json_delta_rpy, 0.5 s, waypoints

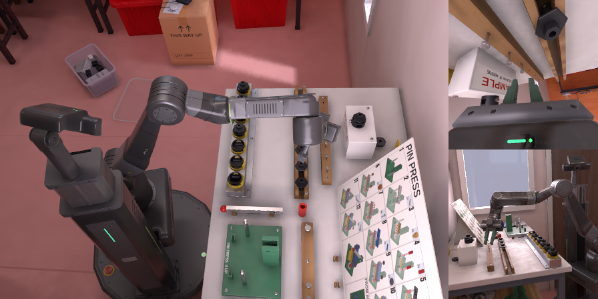R 11 -685 79, 55 -43 -72, 61 79 0, 22. Base. Camera -758 -384 1155, 57 1 -82, -13 -99 -11

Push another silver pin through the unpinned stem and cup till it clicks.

{"arm": {"position": {"x": -0.5, "y": -1.6, "z": -9.8}, "rotation": {"roll": -0.5, "pitch": -0.7, "yaw": -0.7}}, "base": {"forward": 0.0, "left": -0.1, "turn_left": 0.0}}
